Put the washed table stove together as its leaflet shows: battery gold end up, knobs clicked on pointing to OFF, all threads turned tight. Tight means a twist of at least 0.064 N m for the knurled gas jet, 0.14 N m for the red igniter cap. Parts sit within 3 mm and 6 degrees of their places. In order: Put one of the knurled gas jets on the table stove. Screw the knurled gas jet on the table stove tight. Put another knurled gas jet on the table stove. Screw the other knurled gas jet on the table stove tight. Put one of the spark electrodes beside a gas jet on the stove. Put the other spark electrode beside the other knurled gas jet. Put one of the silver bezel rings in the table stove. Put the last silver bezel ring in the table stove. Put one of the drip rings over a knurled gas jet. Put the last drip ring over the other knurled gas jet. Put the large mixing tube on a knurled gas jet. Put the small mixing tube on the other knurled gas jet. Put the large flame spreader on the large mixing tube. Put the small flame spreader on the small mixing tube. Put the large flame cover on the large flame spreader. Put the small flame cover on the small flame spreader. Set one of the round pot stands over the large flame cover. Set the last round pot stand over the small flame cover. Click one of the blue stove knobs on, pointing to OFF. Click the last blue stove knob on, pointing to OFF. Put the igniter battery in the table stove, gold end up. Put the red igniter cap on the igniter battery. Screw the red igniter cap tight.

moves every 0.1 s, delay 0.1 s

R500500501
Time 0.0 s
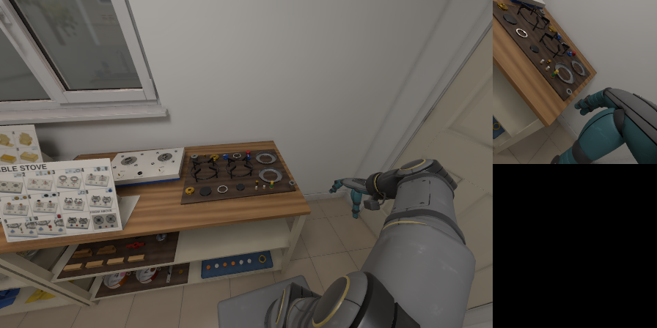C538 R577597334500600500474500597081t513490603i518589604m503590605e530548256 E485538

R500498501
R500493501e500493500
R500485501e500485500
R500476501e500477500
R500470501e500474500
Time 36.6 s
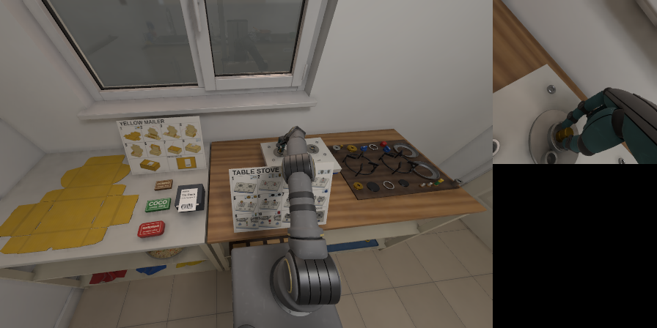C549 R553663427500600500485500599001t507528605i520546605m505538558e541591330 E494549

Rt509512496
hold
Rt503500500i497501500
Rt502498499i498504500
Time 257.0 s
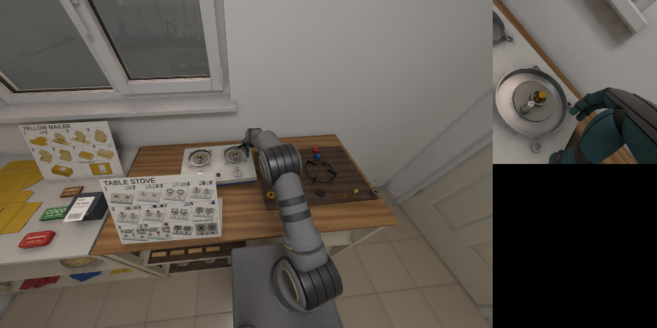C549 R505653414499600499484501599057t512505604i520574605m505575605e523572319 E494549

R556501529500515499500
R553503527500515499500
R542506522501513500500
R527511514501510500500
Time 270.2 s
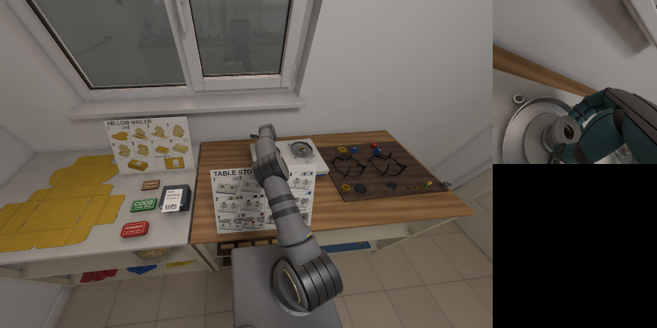C549 R536658425500600500551500586037t514515604i519564605m505564606e520589326 E494549

R500504500
R501503500
R501502500
hold
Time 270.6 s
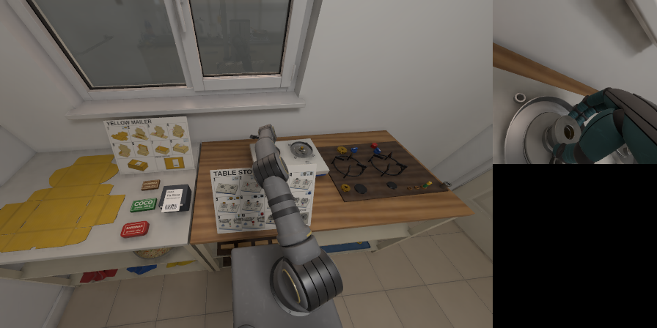C549 R536660425500600500551500586037t514515604i519564605m505564606e520589326 E494549

hold
hold
Rt500513498i500493499m500494498
Rt501500500i500499500m500499500
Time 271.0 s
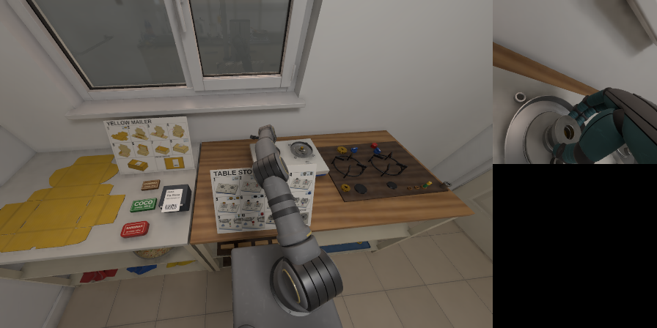C549 R536660426500600500551500586037t514515604i519564605m505564606e520589327 E494549

Rt500499500i500501500m500501500
Rt500499500i499502500m500502500
Rt500499500i499503500m500503500
Rt500498500i500503500m500503500
Rt499492500i500508500m500507500
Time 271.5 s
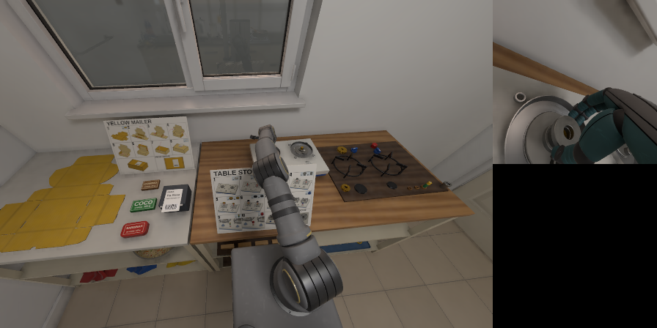C549 R536660425500600500551500586042t514512604i519566605m505566606e520589327 E494549

Rt499494500i501506500
Rt499496500i501503500m501504500
hold
R500494500
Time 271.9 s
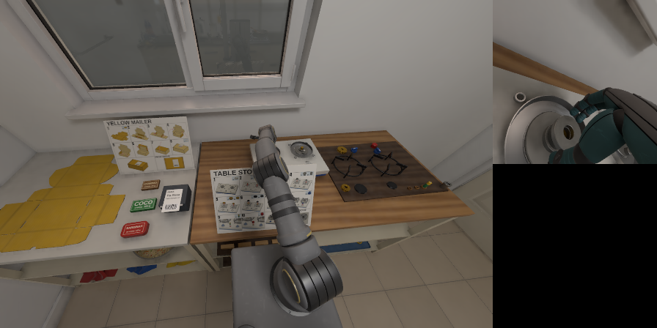C549 R536660425500600500551500586054t513506605i520573605m505572606e520589327 E494549

R501484500
R510476498t500501500m500499500
R526475495t500508500i500496500m500496499
R544480492t500503500i500498500m500498500
